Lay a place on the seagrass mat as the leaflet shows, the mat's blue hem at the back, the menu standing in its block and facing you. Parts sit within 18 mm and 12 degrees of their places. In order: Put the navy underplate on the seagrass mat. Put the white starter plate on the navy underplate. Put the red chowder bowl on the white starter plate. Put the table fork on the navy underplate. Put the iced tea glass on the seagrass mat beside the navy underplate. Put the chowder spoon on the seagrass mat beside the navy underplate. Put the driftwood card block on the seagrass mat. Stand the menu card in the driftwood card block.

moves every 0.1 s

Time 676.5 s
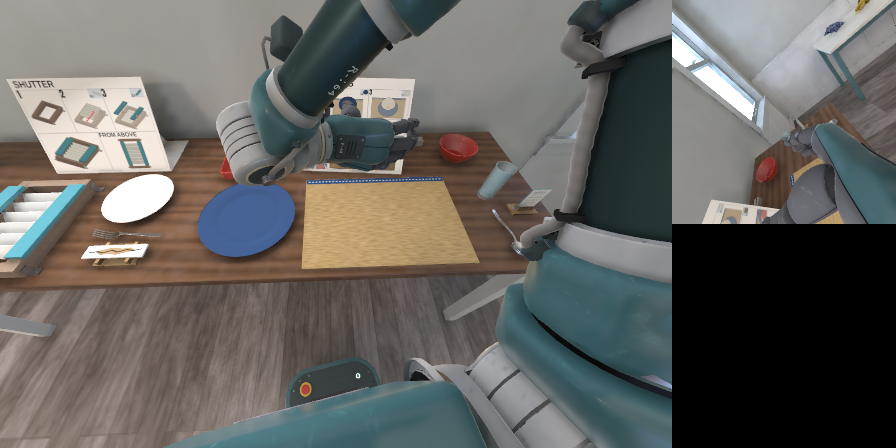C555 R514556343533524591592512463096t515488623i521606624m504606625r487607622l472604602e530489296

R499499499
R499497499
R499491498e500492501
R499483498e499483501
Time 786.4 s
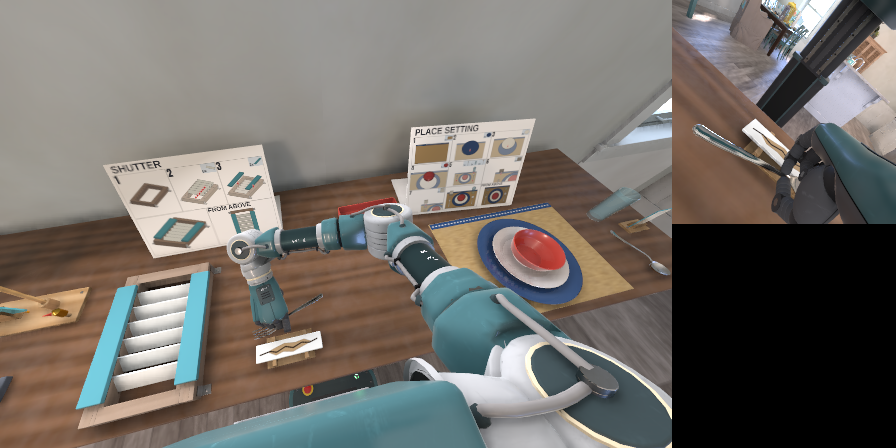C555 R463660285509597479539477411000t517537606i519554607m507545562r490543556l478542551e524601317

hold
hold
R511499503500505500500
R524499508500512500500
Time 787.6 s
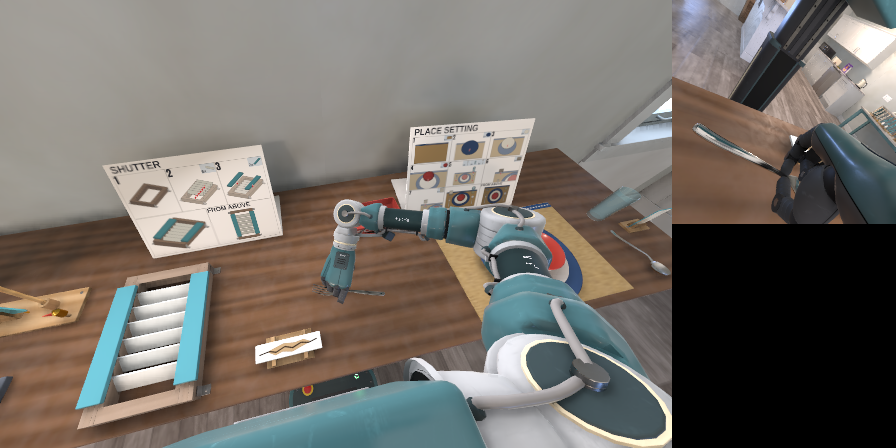C555 R502658303493597477473476407000t517537606i519554607m507545562r490543556l478542551e579593308

R548498533500524500500
R547498534500523500500
R546498535500522500500
R545498535500521500500
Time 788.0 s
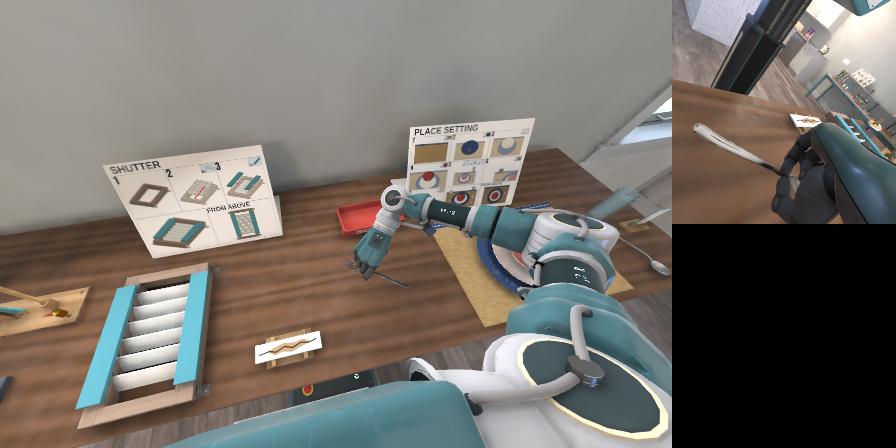C555 R519657316486597480447475419000t517537606i519554607m507545562r490543556l478542551e594587299

R545498535500521500500
R544498535500520499500
R539498532500518499500
R532498526500514500500
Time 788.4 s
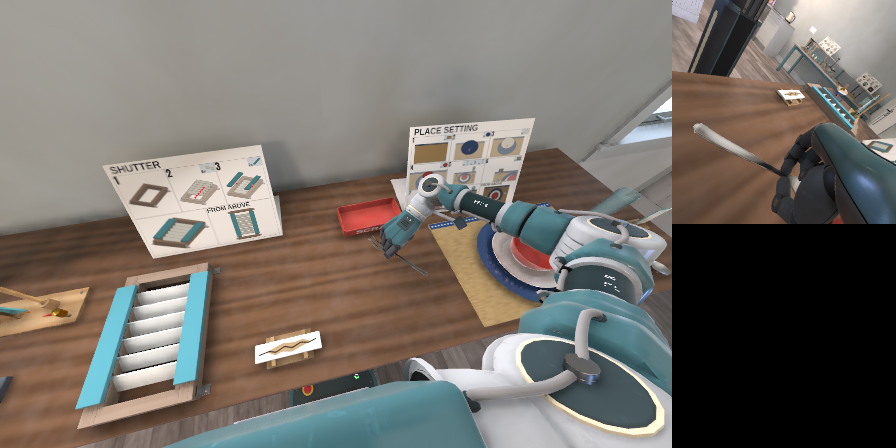C555 R539656332481597484424475440000t517537606i519554607m507545562r490543556l478542551e600583294

R522499517501510500500
R513499510501506500500
R505499504500503499500
R501499501500501499500
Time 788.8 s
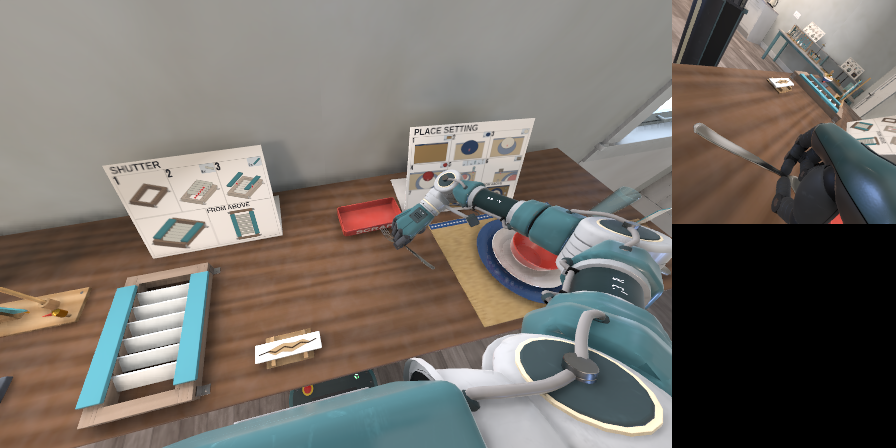C555 R545656338479597487419475447000t517537606i519554607m507545562r490543556l478542551e601582292

hold
hold
Rt502505498
B500498496
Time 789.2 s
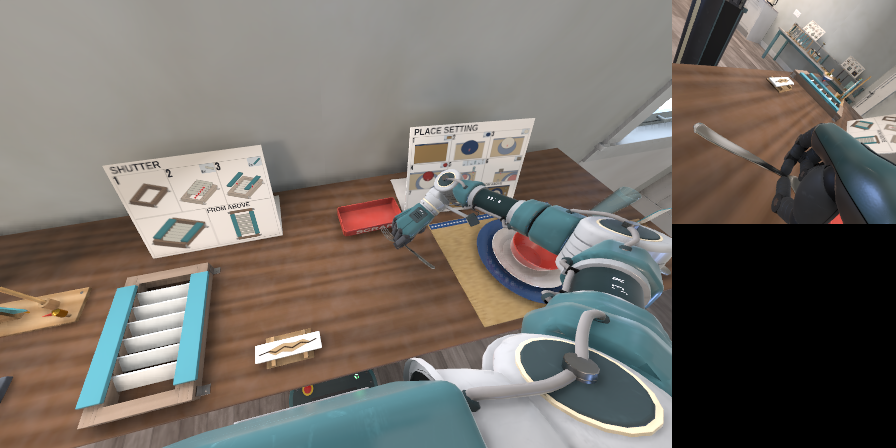C555 R545656338480597487418476448000t517537606i519554607m507545562r490543556l478542551e601582293

B501494484
B502486465
B503479448
B503474435
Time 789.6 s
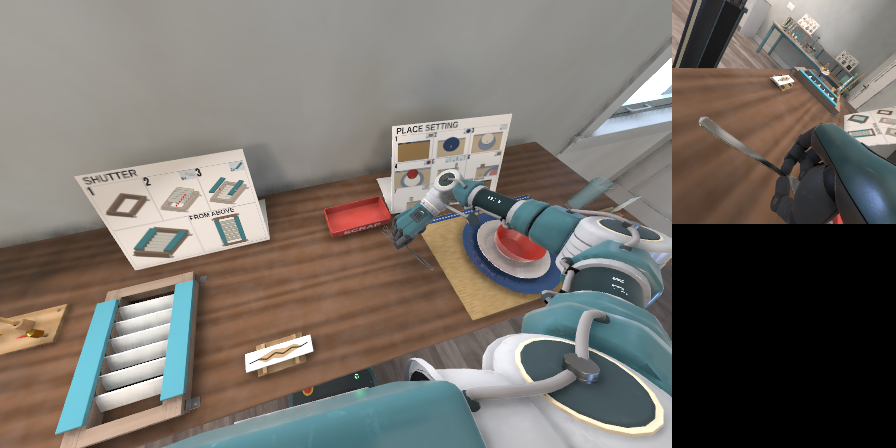C555 R546656338480597487418476448000t518537606i519554607m507545562r490543556l478542551e602582293

B503472430
B503472429
B503474435
B503479446
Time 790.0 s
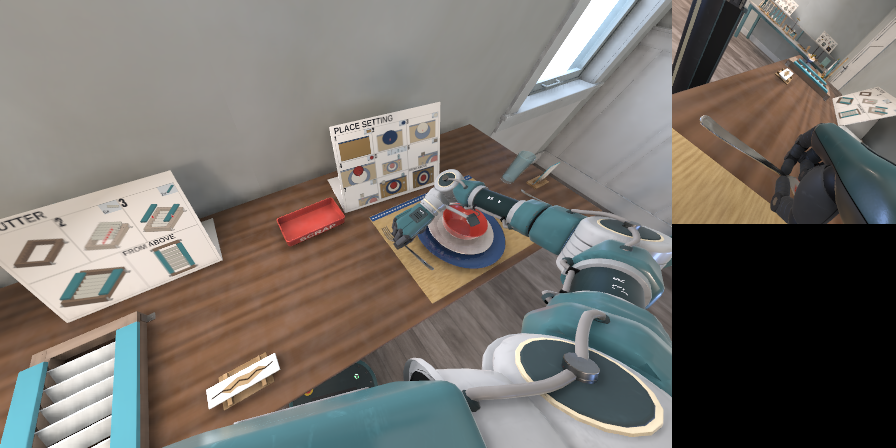C555 R545656338480597487418476448000t518537606i519554607m507545562r490543556l478542551e601582292

B502485462
B501493481
hold
hold
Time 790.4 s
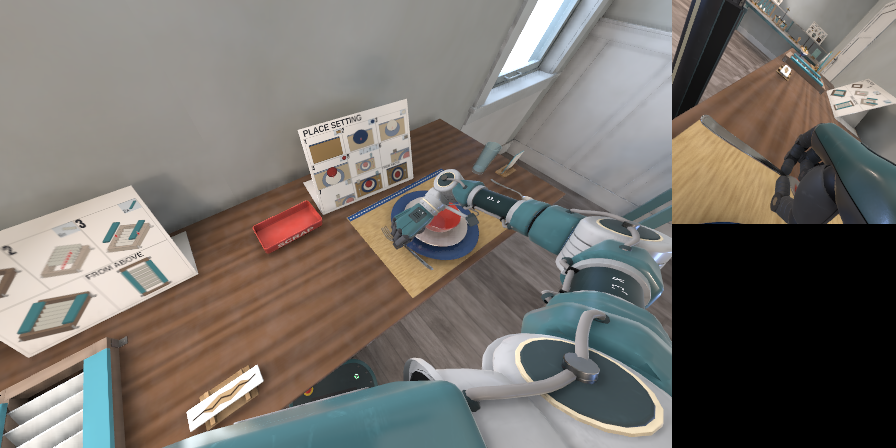C555 R545656338480597487418476448000t518537606i519554607m507545562r490543556l478542551e600582293

hold
hold
hold
hold
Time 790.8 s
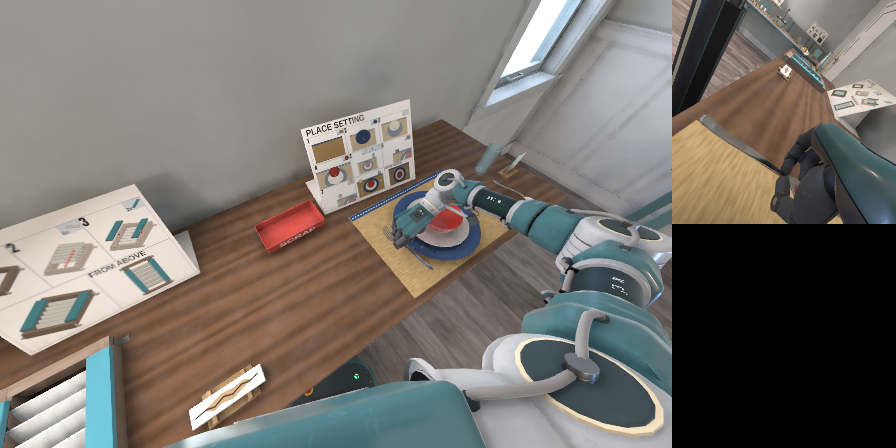C555 R545656338480597487418476448000t518537606i519554607m507545562r490543556l478542551e601582293

hold
hold
R499504498500502500500
R499509498500503500500
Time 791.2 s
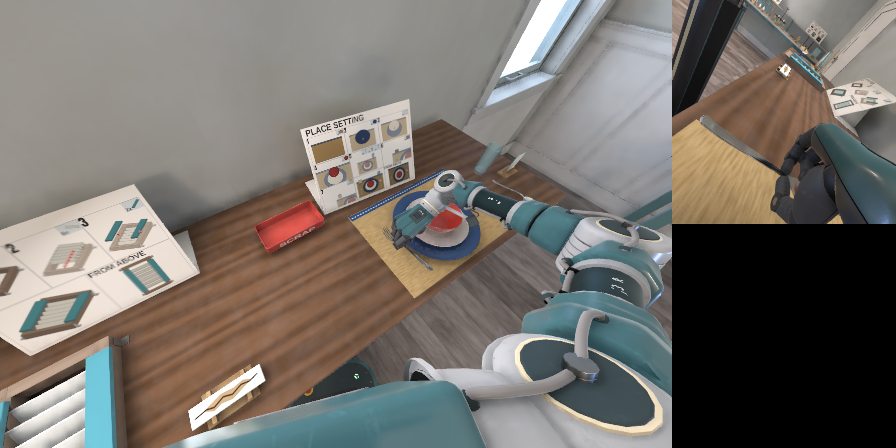C555 R545657338479597487417476449000t518537606i519554607m507545562r490543556l478542551e601582292

R499516498500503500500
R499519499
R499518499
R499512499
